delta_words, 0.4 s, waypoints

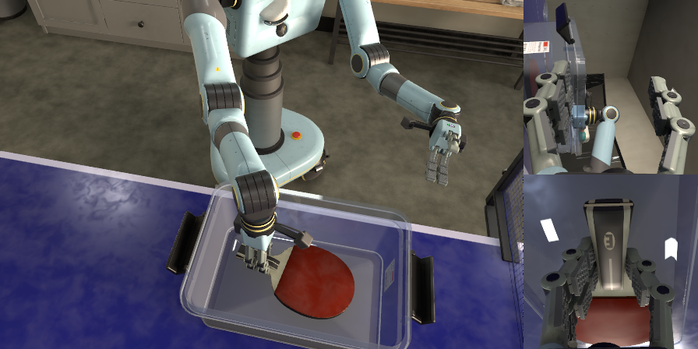R 8 855 423, 6 99 -8, 37 5 93, 24. L 401 739 593, -32 -28 -91, 16 -96 23, 70. Camera 885, 1 79 61, 100 -1 0

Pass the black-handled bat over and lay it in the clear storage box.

R left 1 down 8 near 1 tipaway 1 tipright 3 close 24 L right 0 tipaway 0 close 1
